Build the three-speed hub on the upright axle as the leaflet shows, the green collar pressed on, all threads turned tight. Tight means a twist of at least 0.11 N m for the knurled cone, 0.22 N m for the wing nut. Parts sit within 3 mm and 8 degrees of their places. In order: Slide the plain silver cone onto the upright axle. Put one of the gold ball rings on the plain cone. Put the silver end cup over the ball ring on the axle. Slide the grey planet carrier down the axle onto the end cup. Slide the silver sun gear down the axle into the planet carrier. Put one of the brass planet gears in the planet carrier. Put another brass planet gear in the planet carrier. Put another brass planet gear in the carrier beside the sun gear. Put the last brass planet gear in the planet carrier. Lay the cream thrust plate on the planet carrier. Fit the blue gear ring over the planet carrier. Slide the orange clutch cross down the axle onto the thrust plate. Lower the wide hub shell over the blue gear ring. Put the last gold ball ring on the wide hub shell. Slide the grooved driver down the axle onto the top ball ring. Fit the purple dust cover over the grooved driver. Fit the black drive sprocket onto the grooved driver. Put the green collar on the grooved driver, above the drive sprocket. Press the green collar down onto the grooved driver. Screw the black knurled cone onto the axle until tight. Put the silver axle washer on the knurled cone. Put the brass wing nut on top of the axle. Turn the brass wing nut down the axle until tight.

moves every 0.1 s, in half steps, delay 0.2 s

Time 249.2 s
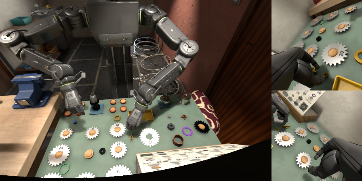C542 R438618347512599504537500407010t513523605i513555605m505537562r491534555l482533550e359556401 L495643341490599506549500587011t512477605i512444605m505463562r491466556l482466549e566571402

L498516503
hold
hold
hold
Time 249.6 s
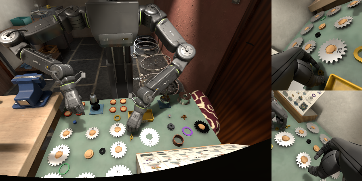C542 R438618347512599504537500407010t513523605i513555605m505537562r491534555l482533550e359556401 L495647341489599506547500588011t512477605i512444605m505463562r491466556l482466549e564574403

hold
hold
hold
L503498502
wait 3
L501504503
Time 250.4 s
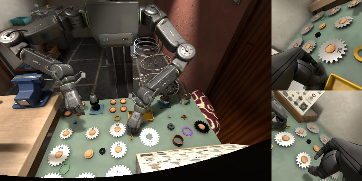C542 R438618347512599504537500407010t513523605i513555605m505537562r491534555l482533550e359556401 L495647341489599506547500588011t512477605i512444605m505463562r491466556l482466549e564574403

L501508503t500496500i500504500l501501501
Lt500494500i500506500
Lt500493500
Lt500493500i501506500
Lt500493500i501506500
